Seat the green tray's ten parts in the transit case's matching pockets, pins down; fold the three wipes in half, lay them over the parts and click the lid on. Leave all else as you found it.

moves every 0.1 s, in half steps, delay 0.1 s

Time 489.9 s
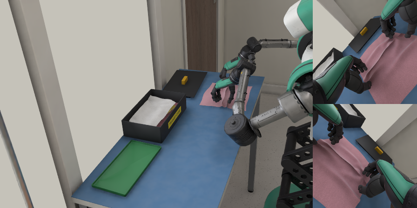C529 R579705657499600500401499514036t515522624i521572626m504573625r488574621l472576609e685668675 L564705613499600500579500439035t515478624i521428625m504426625r487426622l472425609e564685519

R494510501i500501500 L500512500
R496510502498500499500 L499510502500500497500e498498499
R497508500 L500506503
L502502501500500500500
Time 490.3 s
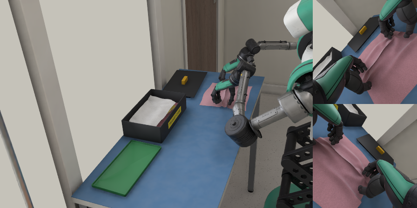C529 R578707658500600500401500513037t515521624i521573626m504573625r488573621l472576609e684670675 L564708613500600500579500439037t515479624i521427625m504427625r487426622l472425609e564686519

hold
R500500500 L501500498
hold
hold
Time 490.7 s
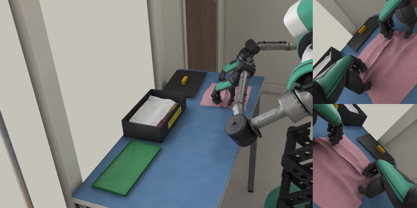C529 R577708658500600500401500513037t515521624i521573626m504573625r488573621l472576609e684670675 L565708613500600500579500439037t515479624i521427625m504427625r487426622l472425609e564685519

hold
R500500500 L500502500
R500502500
R500504500 L500504500
L500504500
R501504498 L500504500
